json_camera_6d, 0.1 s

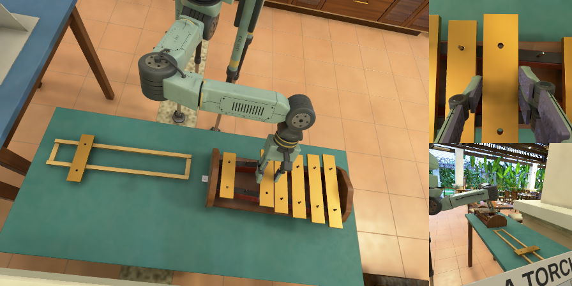R 169 103 744, -16 72 67, -99 -14 -8, 44. Base. Camera 1592, 13 -40 -91
{"arm": {"position": [0.169, 0.103, 0.744], "rotation": [-0.039, 0.674, -0.738, -0.987, -0.142, -0.078], "gripper": 0.044}, "base": [0.000, 0.000, 0.000]}

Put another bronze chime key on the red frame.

{"arm": {"position": [0.168, 0.103, 0.748], "rotation": [-0.039, 0.673, -0.739, -0.987, -0.142, -0.078], "gripper": 0.034}, "base": [0.000, 0.000, 0.000]}
